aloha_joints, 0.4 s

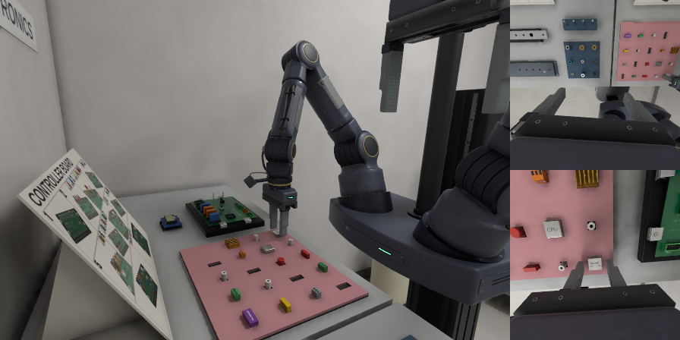R joints -9 33 4 122 -38 36 40, 371 -135 23, 0 0 -100, 10 -99 0, 42. L joints -11 4 -4 81 -20 98 4, 392 290 358, 0 0 -100, 0 -100 0, 110. Torso joints 530. Base. Camera 686 510 347, -35 -91 -21, -94 35 1
[-0.187, 0.066, -0.070, 1.405, -0.346, 1.705, 0.077, 1.00, -0.165, 0.579, 0.069, 2.124, -0.670, 0.634, 0.704, 0.38, 0.530, 0.000, 0.000, 0.000]

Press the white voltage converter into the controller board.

[-0.187, 0.065, -0.070, 1.406, -0.346, 1.705, 0.077, 1.00, -0.169, 0.601, 0.054, 2.127, -0.689, 0.606, 0.718, 0.38, 0.530, 0.000, 0.000, 0.000]
